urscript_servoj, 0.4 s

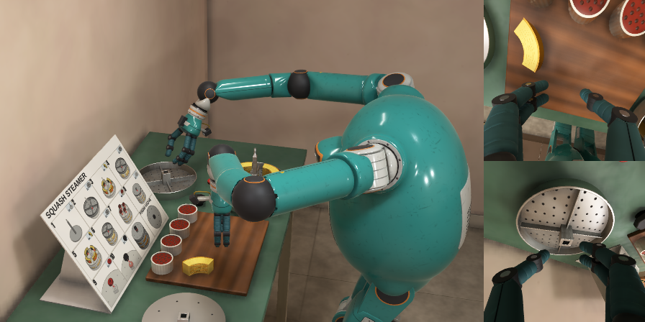R joints 83 34 -65 52 95 -56 -117, 679 -60 92, 32 47 -82, -83 56 0, 45, tips 0 -32 146, 12 31 147, -12 31 147. L joints 80 81 -76 123 -89 77 -7, 374 269 88, 0 -1 -100, 40 -92 1, 48, tips 0 33 146, 12 -32 147, -12 -32 147. Torso joints 482. Base. Camera -160 1551 1097, 31 -82 -49, -93 -36 2
servoj([1.4526, 0.5950, -1.1313, 0.9069, 1.6652, -0.9759, -2.0451]) # right
rq_move(163) # right
set_thumb([0.000, -0.032, 0.146]) # right
set_index([0.012, 0.031, 0.147]) # right
set_middle([-0.012, 0.031, 0.147]) # right
servoj([1.3927, 1.4124, -1.3229, 2.1496, -1.5587, 1.3456, -0.1152]) # left
rq_move(158) # left
set_thumb([0.000, 0.033, 0.146]) # left
set_index([0.012, -0.032, 0.147]) # left
set_middle([-0.012, -0.032, 0.147]) # left
set_torso([0.482])
set_base([0.000, 0.000, 0.0000])

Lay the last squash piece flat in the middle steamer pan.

servoj([1.4543, 0.5977, -1.1315, 0.9111, 1.6639, -0.9762, -2.0417]) # right
set_middle([-0.012, 0.032, 0.147]) # right
servoj([1.3331, 1.4949, -1.3232, 1.9833, -1.5354, 1.3100, -0.2712]) # left
